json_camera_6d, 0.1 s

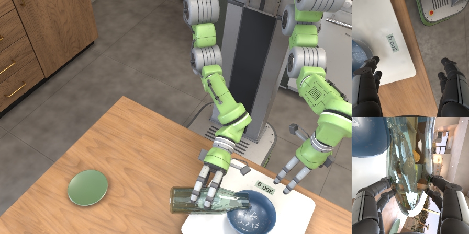R 68 226 887, -39 88 -26, -12 -32 -94, 58, tips 19 -37 146, 18 37 146, -18 40 146, -18 -39 146. L 354 158 955, -7 61 79, 81 -43 41, 126, tips 18 74 147, 18 -74 147, -18 -74 147, -18 74 147. Camera 960, 0 -63 -78
{"right": {"position": [0.068, 0.226, 0.887], "rotation": [0.912, 0.337, -0.234, -0.121, -0.325, -0.938], "gripper": 0.058, "thumb": [0.019, -0.037, 0.146], "index": [0.018, 0.037, 0.146], "middle": [-0.018, 0.040, 0.146], "ring": [-0.018, -0.039, 0.146]}, "left": {"position": [0.354, 0.158, 0.955], "rotation": [-0.588, -0.662, 0.464, 0.806, -0.429, 0.408], "gripper": 0.126, "thumb": [0.018, 0.074, 0.147], "index": [0.018, -0.074, 0.147], "middle": [-0.018, -0.074, 0.147], "ring": [-0.018, 0.074, 0.147]}}

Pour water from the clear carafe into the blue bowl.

{"right": {"position": [0.069, 0.224, 0.885], "rotation": [0.914, 0.337, -0.226, -0.111, -0.329, -0.938], "gripper": 0.044, "thumb": [0.019, -0.002, 0.135], "index": [0.018, -0.012, 0.125], "middle": [-0.018, -0.010, 0.127], "ring": [-0.018, 0.010, 0.127]}, "left": {"position": [0.354, 0.158, 0.955], "rotation": [-0.588, -0.662, 0.465, 0.806, -0.429, 0.409], "gripper": 0.126, "thumb": [0.018, 0.074, 0.147], "index": [0.018, -0.074, 0.147], "middle": [-0.018, -0.074, 0.147], "ring": [-0.018, 0.074, 0.147]}}
